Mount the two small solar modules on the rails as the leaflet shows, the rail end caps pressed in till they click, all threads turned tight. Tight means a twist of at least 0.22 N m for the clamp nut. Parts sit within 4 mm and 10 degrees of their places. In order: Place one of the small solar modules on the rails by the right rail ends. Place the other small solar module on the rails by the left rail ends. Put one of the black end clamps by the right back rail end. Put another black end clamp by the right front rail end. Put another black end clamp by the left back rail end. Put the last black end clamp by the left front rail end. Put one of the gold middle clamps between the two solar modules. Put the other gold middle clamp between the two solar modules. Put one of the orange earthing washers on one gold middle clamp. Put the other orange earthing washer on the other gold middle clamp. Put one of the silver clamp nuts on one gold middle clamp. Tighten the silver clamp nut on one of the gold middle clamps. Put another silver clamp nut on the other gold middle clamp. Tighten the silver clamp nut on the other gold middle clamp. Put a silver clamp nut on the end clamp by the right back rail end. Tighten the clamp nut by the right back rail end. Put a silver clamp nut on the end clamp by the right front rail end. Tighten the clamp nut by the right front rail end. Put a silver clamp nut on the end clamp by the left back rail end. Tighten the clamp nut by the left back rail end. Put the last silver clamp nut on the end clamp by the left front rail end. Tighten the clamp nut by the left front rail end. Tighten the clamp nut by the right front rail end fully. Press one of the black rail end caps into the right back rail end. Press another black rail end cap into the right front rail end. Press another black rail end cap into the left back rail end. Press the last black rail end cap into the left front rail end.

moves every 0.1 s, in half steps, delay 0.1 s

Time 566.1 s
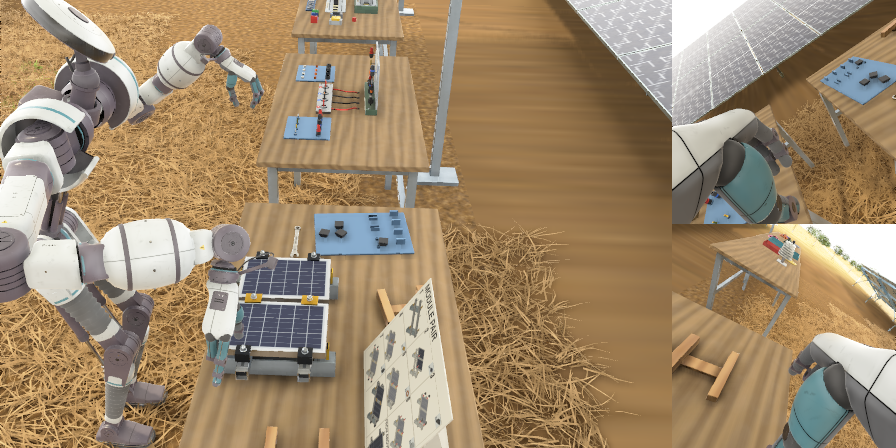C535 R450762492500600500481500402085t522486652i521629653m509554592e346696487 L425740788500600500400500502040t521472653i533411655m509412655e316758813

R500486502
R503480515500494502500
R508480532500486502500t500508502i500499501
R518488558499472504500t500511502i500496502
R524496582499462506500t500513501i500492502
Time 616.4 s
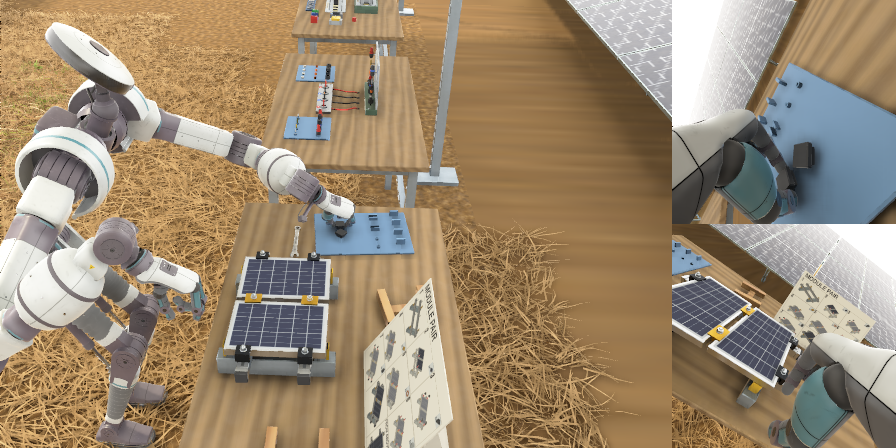C535 R420760523500600500600500498024t521528653i522589655m509554593e305771501 L514805689501587550400501501011t521464653i523418655m509446588e426773758

Lm500500496
hold
Lm500500496e503490505
Le512468514
Lm500499497e519448520
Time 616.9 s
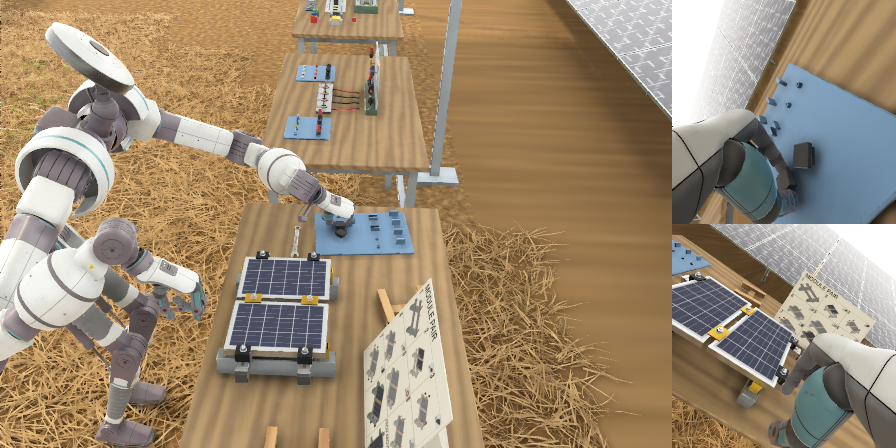C535 R420760523500600500600500498024t521528653i522589655m509554593e305771501 L514805689501587550400501501011t521464652i523418655m509446581e427770759

Le520438522
Le521436520
L500504500m500499499e519436518
L498504500e518434513
L498504502497500504500e519432509
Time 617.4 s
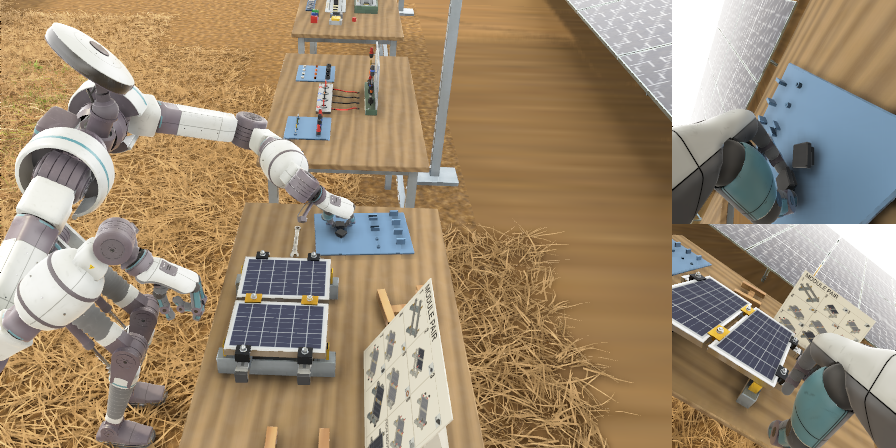C535 R420760523500600500600500498024t521528653i522589655m509554593e305771501 L514805688502586551400501501012t521464652i523418655m509444579e432753763

Le517434509
Le518434503
Le516434501
L500506502e514436499
Le515434495
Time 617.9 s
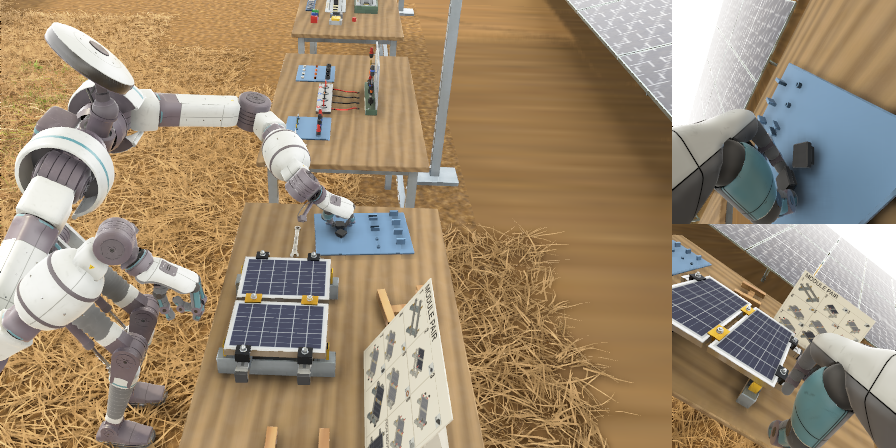C535 R420760523500600500600500498024t521528653i522589655m509554593e305771501 L514804688501587550400501501012t521464652i523418655m509444579e436739764

L498506502e514432492
Le515428484
Le513432482
L498508502e512434480
L498508502499500504500e510434479
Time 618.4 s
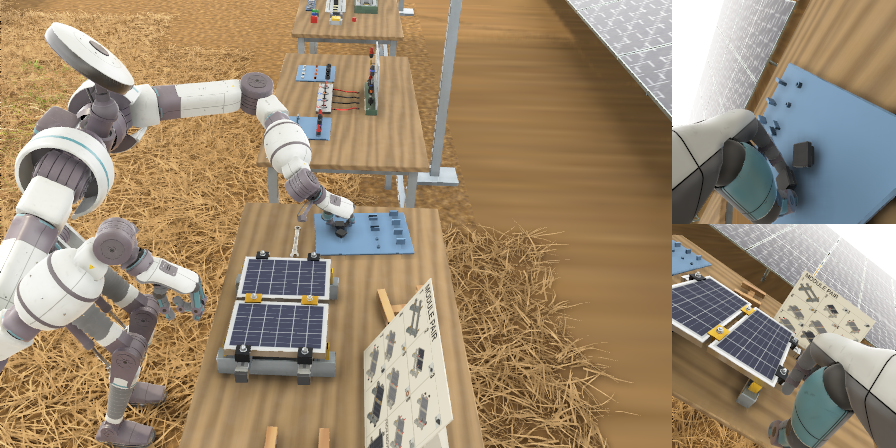C535 R420760523500600500600500498024t521528653i522589655m509554593e305771501 L515804688502587550400502501012t521463652i523418654m509444579e440717761

Le511438474
L497508504
hold
hold
hold
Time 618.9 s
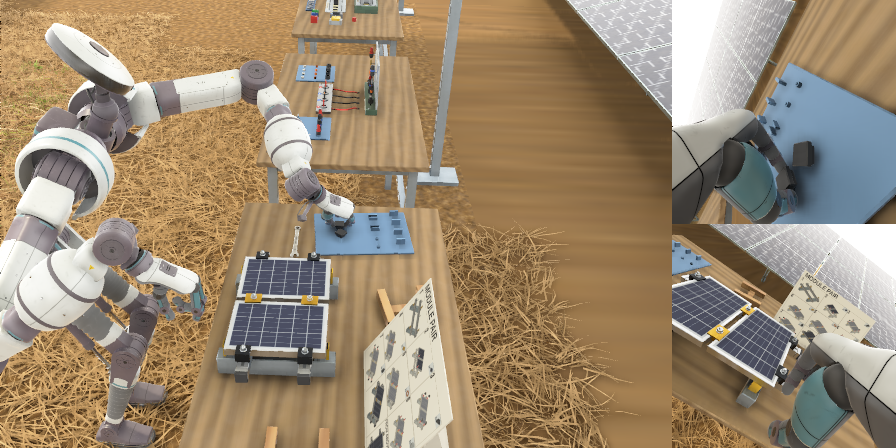C535 R420760523500600500600500498024t521528653i522589655m509554593e305771500 L514804688501587550400501501012t521463652i523418654m509444579e441709758

L500508502
hold
L500504502
L498496502e501492496
L498482502
L500468498t502487497i502516496
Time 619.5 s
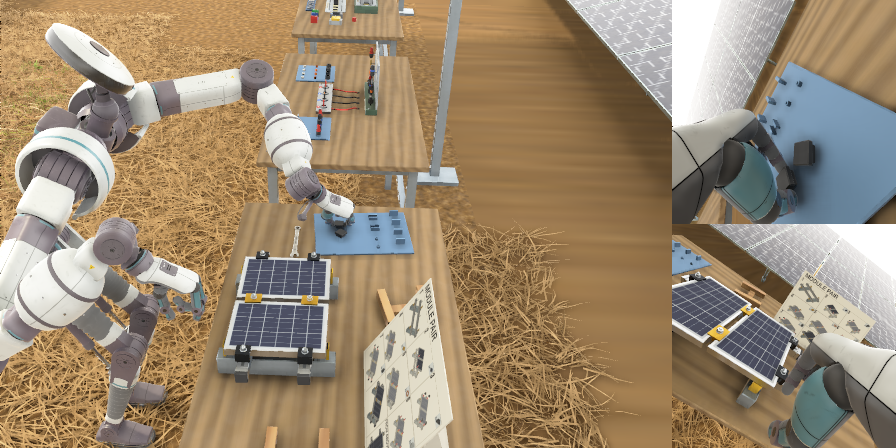C535 R420760523500600500600500498024t521528653i522589655m509554593e305771501 L514803689501587550400500501012t521463652i523418654m509444579e441707758

L496464489490500500500t501492499i501511498m500500499
L492464478480500500500t501494499i501508498
L484470465463500501500e478498545
L478478451449500501500t501491498i501508498e471512558
L474482442437500501500t501489498i501510498e466532567
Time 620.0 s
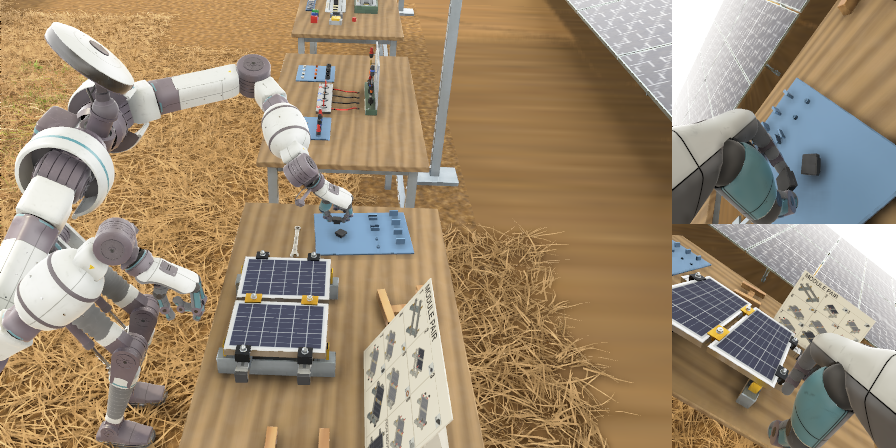C535 R420760523500600500600500498024t521528653i522589655m509554593e305771501 L512795682500595532400500501014t521465653i523418654m509444578e438706764

L470488440433500502500t501488497i501511497m500500501e461546572
L471488438431500502500t502486497i502514497e457552571
L471490436431500502500t502485496i502515496e458560564
L471492436429500501500t502483495i502517495e460568554
L471496436429502501500i503517495e459576549
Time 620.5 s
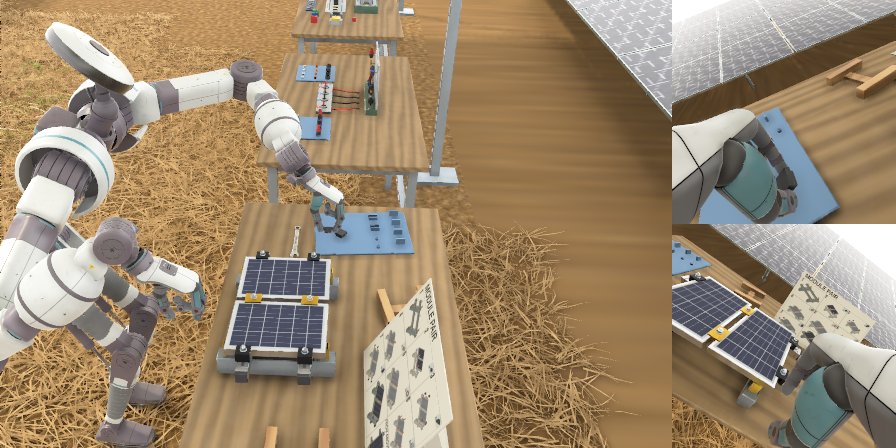C535 R420760523500600500600500498024t521528653i522589655m509554593e305771501 L504792662499595469400500501013t521464653i523419655m509444579e427720783

L471496436429502501500e458586541
L471498434429500501500e460600529
L473506436433500500500e463614516
L474516440439500501500e467616504
L481522448451500503500e475602491
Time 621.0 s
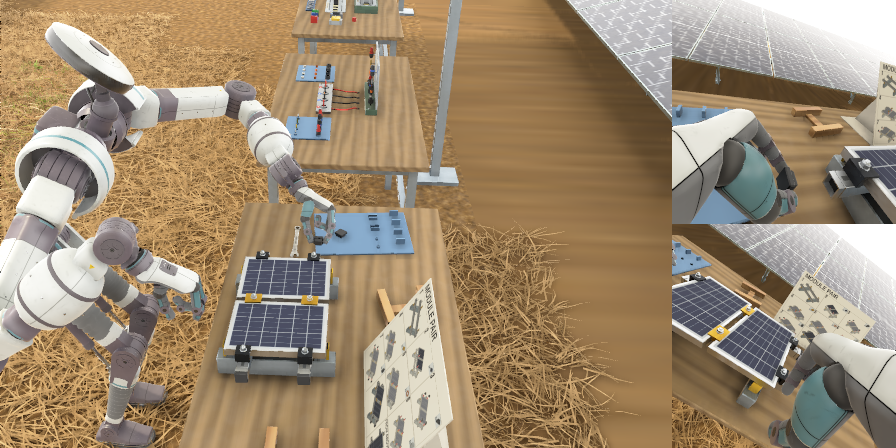C535 R420760523500600500600500498024t521528653i522589655m509554593e305771501 L497791644498563422400500502012t521464653i524419655m509444579e418744788

L488522453467500504500e485584481
L495516462481498503500e494556479
L499510473493498503500e501530482
Lt502488497i501512497m500500499e502512490
L499502496t501493499i500507499
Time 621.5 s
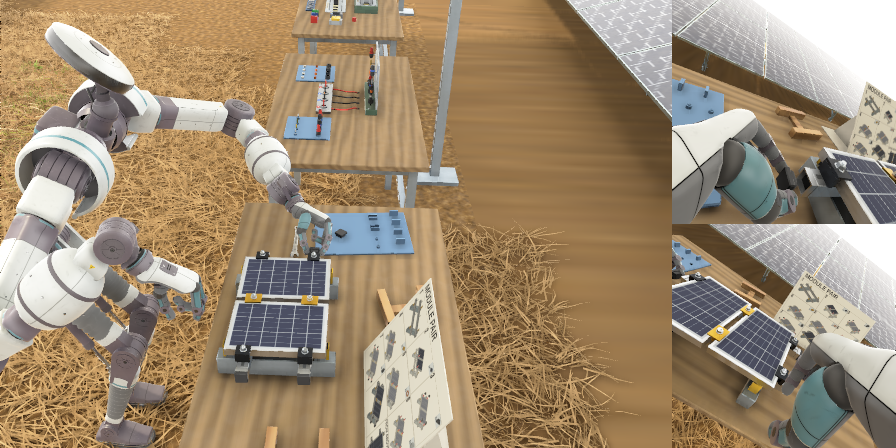C535 R420760523500600500600500498024t521528653i522589655m509554593e305771501 L496794635497550413400497501012t521464653i524419655m509444579e417755784

hold
hold
L501502494496502501500i501508498
L502502488493506503500
L503504484491510504500
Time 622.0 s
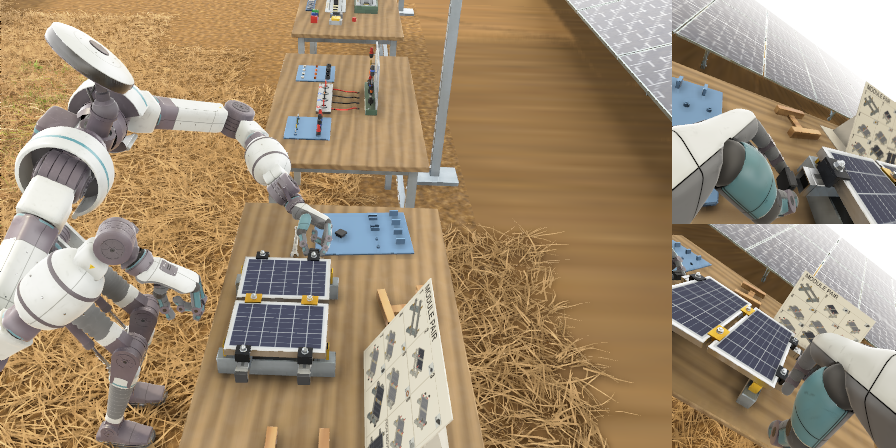C535 R420760523500600500600500498024t521528653i522589655m509554593e305771501 L496794634495548412400496503013t521465653i523418655m509444578e418756783

L504500480489510504500
L504502480
L502500480496504501500
L499500484
L498502487t501491497m500500501
